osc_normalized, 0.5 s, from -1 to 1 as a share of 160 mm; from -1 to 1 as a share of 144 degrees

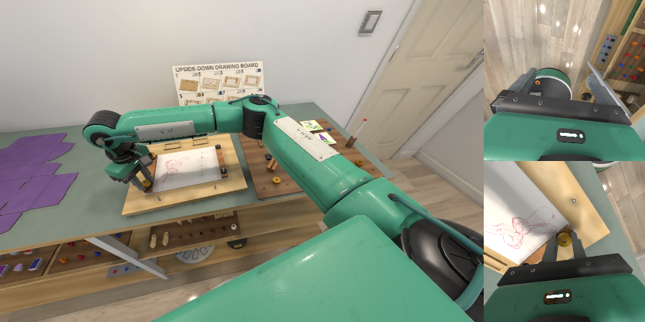R 544 137 55, 0 0 -100, -77 64 0, 27. L 200 603 44, 0 -1 -100, 98 -19 0, 110. Base. Head -23 46. Camera 127 -30 485, 64 -28 -72, -39 -92 0

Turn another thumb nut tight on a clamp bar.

[-0.002, 0.000, -0.002, -0.001, 0.001, -0.436, 1.00, 0.000, 0.000, 0.000, 0.000, 0.000, 0.000, -1.00, 0.000, 0.000, 0.000, 0.000, 0.000]
